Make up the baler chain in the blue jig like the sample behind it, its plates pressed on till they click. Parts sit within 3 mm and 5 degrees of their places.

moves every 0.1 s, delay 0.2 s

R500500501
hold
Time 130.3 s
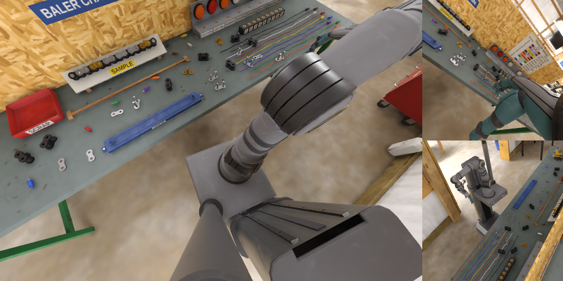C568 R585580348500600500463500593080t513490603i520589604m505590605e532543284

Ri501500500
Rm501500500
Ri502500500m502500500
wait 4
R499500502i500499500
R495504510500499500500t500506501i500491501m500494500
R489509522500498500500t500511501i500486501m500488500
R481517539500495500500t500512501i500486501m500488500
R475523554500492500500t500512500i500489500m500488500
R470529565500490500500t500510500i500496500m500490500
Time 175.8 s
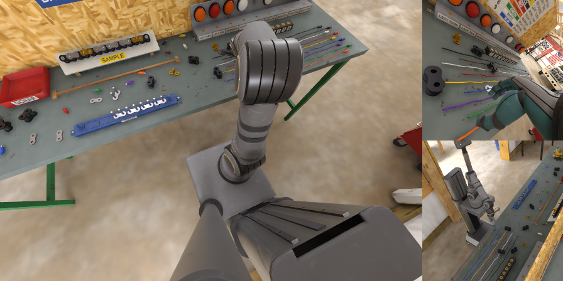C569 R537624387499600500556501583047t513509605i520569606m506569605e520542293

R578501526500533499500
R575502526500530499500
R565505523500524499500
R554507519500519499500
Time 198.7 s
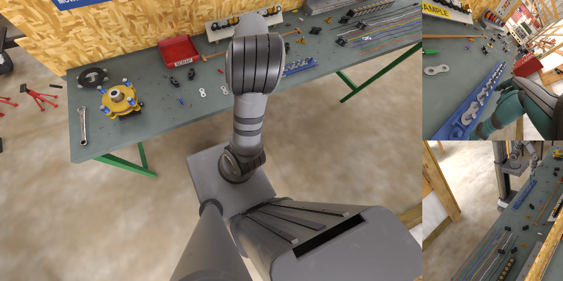C569 R552623382500600501592500539061t513489603i513589604m505536565e519546298

R475501500500498500500t500508501i500492501
R453502500499495500500t500511497i500489496
R435502499499493500500t500511493i500487490
R422503499500492500500t500511488i500488487
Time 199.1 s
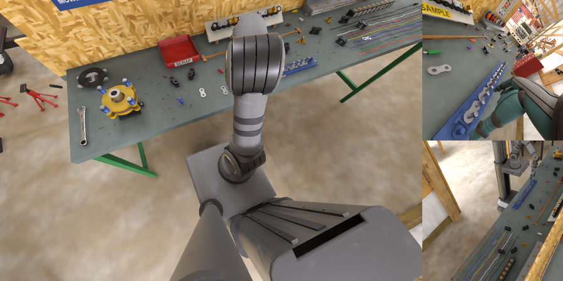C569 R550623382500600501592500540056t513492604i513586605m505537563e519546297

R416503499500491500500t500510489i500490491
R414504499500490500500t501512492i501490495
R414504498500489500500t500502499i500501500
R413506498500488500500t500503499i500498499m500500498
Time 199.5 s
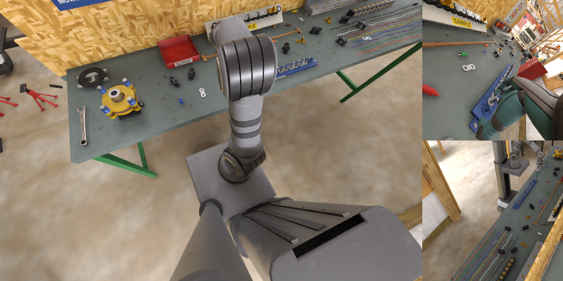C569 R527624382500600500588500547032t513508594i513568593m505537563e515546296

R413506498500488501500t500504499i500497500m500499500
R413507499500488501500t500503498i500495499m500500499
R414508498500489501500t500504499i501495499m500500498
R416510498500490501500t500500499i500499500m500500501
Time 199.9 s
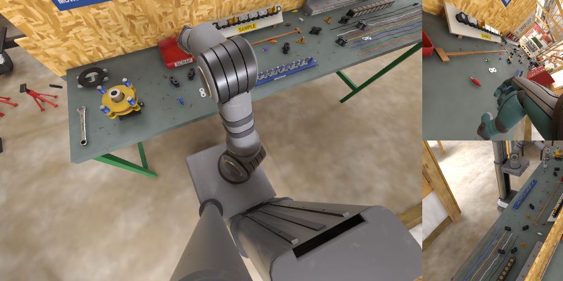C569 R499625381501600500582499558024t513513591i513564592m505537562e507548297

R421511498500491500500t500499500i500499500m500500501e469524514
R431513499500492500500t500501500i500497500m501500500
R445514499500494500500t500499500i500501500m500500501
R463515500t501502500
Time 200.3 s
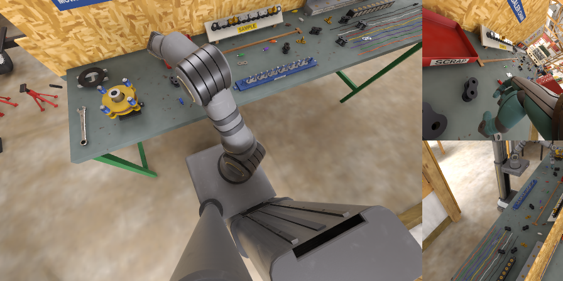C569 R472628381500600500574500567020t513516590i514561591m505536562e496555300

R478515500500498501500m500500501
R490511500t500501500
hold
hold
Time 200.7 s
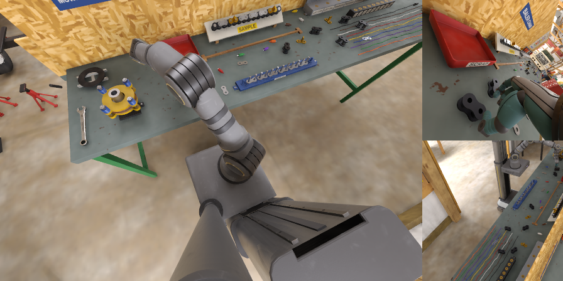C569 R457633380501600500571499571019t514517590i514562591m505536563e490561304

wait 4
R501499501
R502499501
hold
hold
